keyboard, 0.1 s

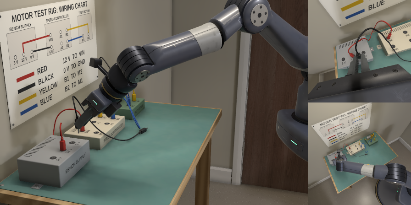R -188 393 1000, -64 73 22, 35 3 93, 11. Base. Camera 524, 0 32 95, 100 1 0

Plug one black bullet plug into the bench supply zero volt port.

> a5 f7 w5 i1 x11
